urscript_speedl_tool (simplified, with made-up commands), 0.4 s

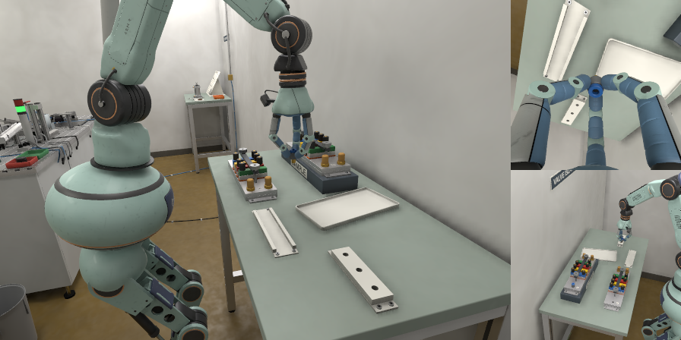R 81 214 682, 1 100 -1, 98 -1 21, 14, tips 0 -15 146, 13 8 146, -13 7 146. Base. Camera 390, -2 35 94, 100 4 0

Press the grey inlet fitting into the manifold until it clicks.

speedl(in_tool([0.287, -0.038, -0.028, 0.00, 0.01, -0.52]), a=5)
rq_move(255)
set_thumb([0.000, 0.000, 0.000])
set_index([0.000, 0.000, 0.000])
set_middle([0.000, 0.000, 0.000])
set_base([0.000, 0.000, 0.000])
